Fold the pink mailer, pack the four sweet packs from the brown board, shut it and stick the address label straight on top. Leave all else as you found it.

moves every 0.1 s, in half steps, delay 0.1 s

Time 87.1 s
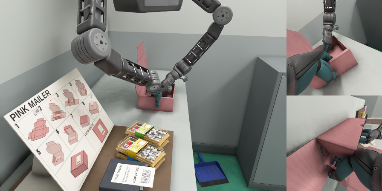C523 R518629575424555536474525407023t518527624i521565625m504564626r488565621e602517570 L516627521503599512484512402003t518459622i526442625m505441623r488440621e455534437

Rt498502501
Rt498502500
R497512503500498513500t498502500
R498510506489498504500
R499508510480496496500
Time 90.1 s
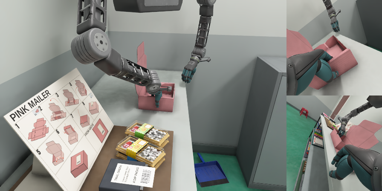C523 R578628614485598487439480423021t515529625i521565625m504564626r488565621e595498633 L516627521503599512484512402003t518459621i526442625m505441623r488440621e455534437

hold
hold
R501500498
hold
hold
hold
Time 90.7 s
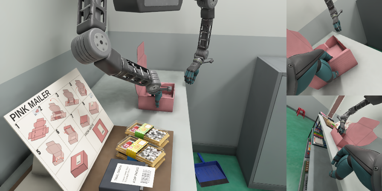C523 R580629615487598486437481425021t515529625i521565625m504564626r488565621e595499632 L516627521503599512484512402003t518459621i526442625m505441623r488440621e455534437

R503502500
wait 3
Rt505502500i500505501m500501500
Rt528514497i502526501m500512503r499506502
Rt547533484i503551492m499543503r498528503
Rt546549468i505562479m500573488r496557494
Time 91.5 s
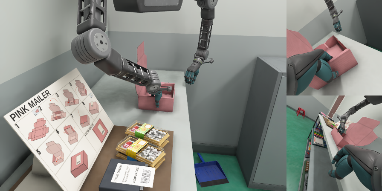C523 R581629615487598486437481425025t531535624i522580627m504571628r487568623e595499632 L516627521503599512484512402003t518459621i526442625m505441623r488440621e455534437

Rt521557457i504552472m501568478r496567478
Rt497546462i503528480m501542478r498546478
Rt487527479i501512489r499522485
Ri500505495m500509492r499510491
Rt494504499i500503497m500506494r499506494
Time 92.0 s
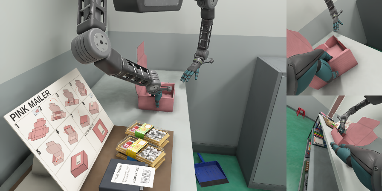C523 R581629615487598486437481425028t560601575i527641599m504648608r483641603e595499632 L516627521503599512484512402003t518459621i526442625m505441623r488440621e455534437

R500500500
R496500499499500502500
R488502495497500503500e508508488
R482504490498498506500t498501500e511514481
R479504488498498506500e515516470
